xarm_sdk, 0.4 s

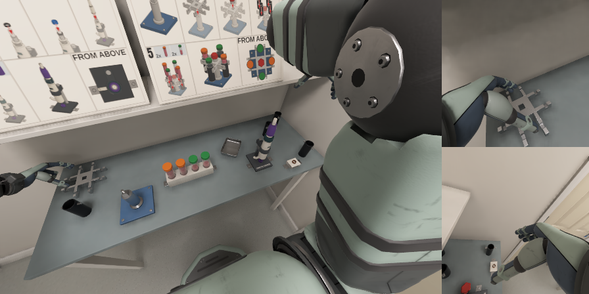R 402 -422 381, 34 -22 -92, -57 -82 -1, 81, tips 13 -10 103, 18 89 104, 3 90 105, -11 90 102. L 593 411 96, 4 -54 -84, -100 -8 0, 77, tips 13 5 105, 20 -84 105, 5 -84 105, -8 -33 56. Base. Head -21 50. Camera 126 -26 590, 60 -23 -76, -36 -93 0
right.set_servo_cartesian([402.4, -422.1, 380.7, -179.1, -23.8, -34.8])
right.set_gripper_position(850)
right.move_thumb(12.5, -10.4, 103.3)
right.move_index(17.8, 89.0, 104.3)
right.move_middle(3.3, 89.6, 105.3)
right.move_ring(-10.6, 89.9, 102.2)
left.set_servo_cartesian([592.8, 411.4, 95.9, 179.9, -33.0, -85.5])
left.set_gripper_position(810)
left.move_thumb(12.9, 5.4, 104.8)
left.move_index(19.6, -83.9, 105.3)
left.move_middle(5.4, -84.1, 105.2)
left.move_ring(-8.4, -33.5, 55.9)
base.move(0.0, 0.0, 0.0)
head.move(-21.1, 49.5)

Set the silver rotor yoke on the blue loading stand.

right.set_servo_cartesian([402.6, -421.8, 380.6, -179.1, -23.8, -34.9])
left.set_servo_cartesian([621.3, 435.4, 60.7, 180.9, -31.6, -87.8])
left.set_gripper_position(806)
left.move_thumb(12.6, 5.9, 104.3)
left.move_index(19.7, -83.9, 105.3)
left.move_middle(5.5, -84.2, 105.3)
left.move_ring(-8.3, -33.2, 56.4)
